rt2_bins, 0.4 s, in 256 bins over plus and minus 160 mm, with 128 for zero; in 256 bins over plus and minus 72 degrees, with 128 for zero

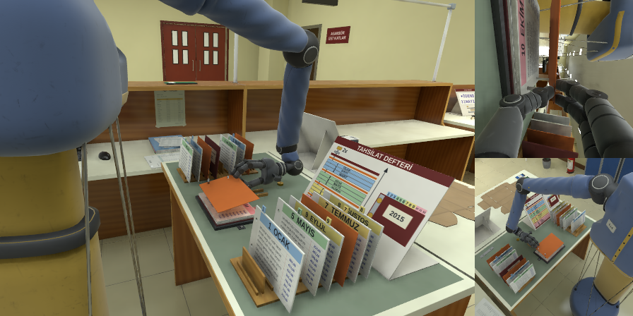R 393 -520 885, -28 96 -3, -1 3 100, 0, tips 0 -9 176, 15 9 177, -15 9 178. Base. Camera -664 -379 1333, 94 -12 -33, -12 -99 3

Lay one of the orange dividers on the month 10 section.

0 127 129 122 117 125 128 255 128 111 137 128 142 135 128 144 135 128 128 128
